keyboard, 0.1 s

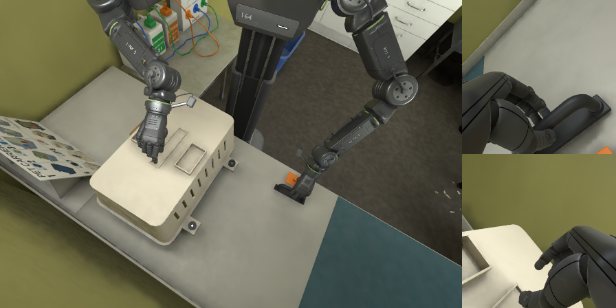R -129 574 274, -5 95 -31, -16 -31 -94, 18, tips 12 18 105, 12 61 105, 6 37 62, -8 34 55, -18 33 50. L 364 851 276, 0 100 0, 47 0 88, 11, tips 13 -27 104, 20 -51 105, 6 -51 105, -8 -34 54, -18 -33 49. Base. Camera 903, 11 89 45, 99 -12 0

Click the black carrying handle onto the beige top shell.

R> r2 x1 L> r6 x11 index -1 1 0 middle 0 1 0
